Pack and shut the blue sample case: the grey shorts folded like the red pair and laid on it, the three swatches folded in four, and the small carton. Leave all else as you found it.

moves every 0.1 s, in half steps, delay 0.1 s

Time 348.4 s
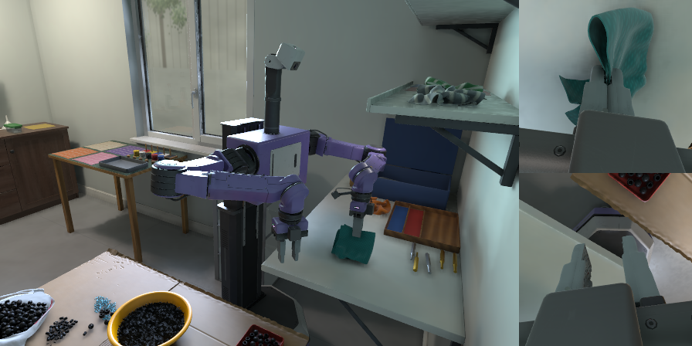C519 R524638445500600500403500474033e440576447 L591643493500599489450491414005e627594575

L532430533515500487500e505446509
Re500500500 L551444556512500490500e516456543
L564456576509500493500e524470572
L570458580507500494500e522474581
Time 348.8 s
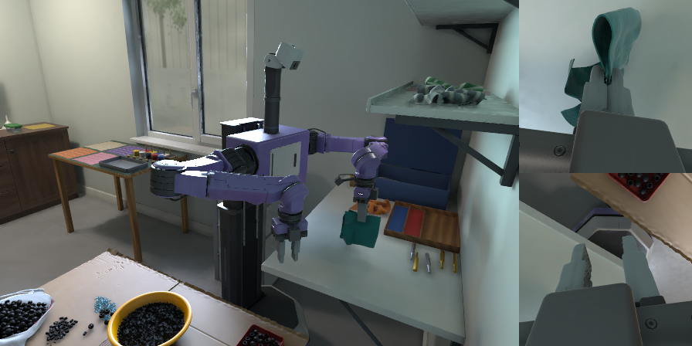C519 R524638445500600500403500474033e441576447 L597631499507600497450501413005e628583575

L569456578506500492500e516470581
L569458578508500492500e512472580
L567458579508500492500e508474581
L564460576509500493500e505478578
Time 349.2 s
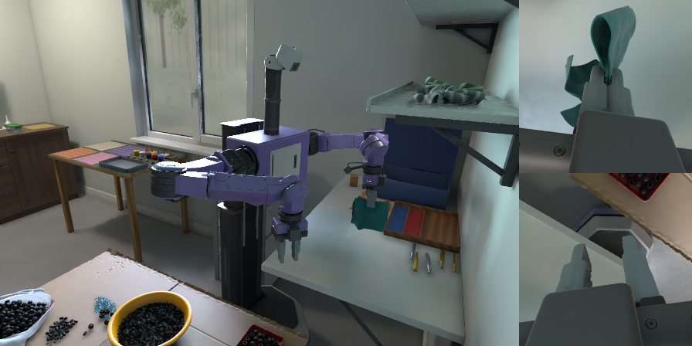C519 R524638445500600500403500474033e440577447 L609623513511599501450506414005e631579590

L546474554e502488551
L524488527
hold
hold
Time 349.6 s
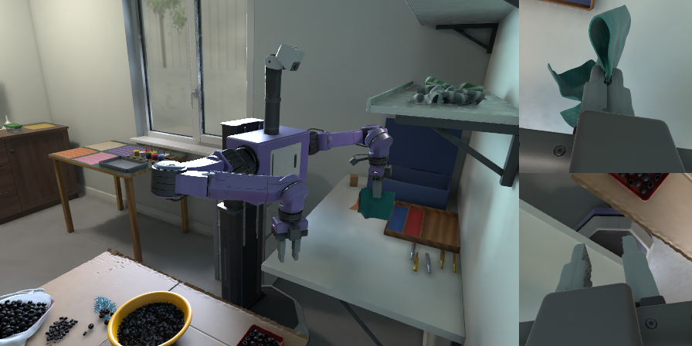C519 R524638446500600500403500474033e440577447 L616619522513599503450510414005e632576600

hold
hold
hold
hold
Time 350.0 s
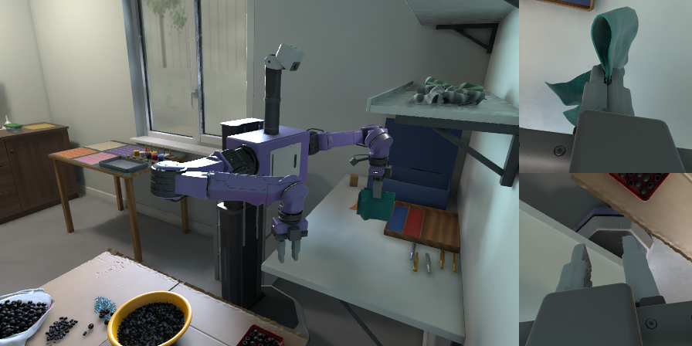C519 R524638445500600500403500474033e440577447 L616619522514599504450510414005e632576600

hold
hold
hold
hold
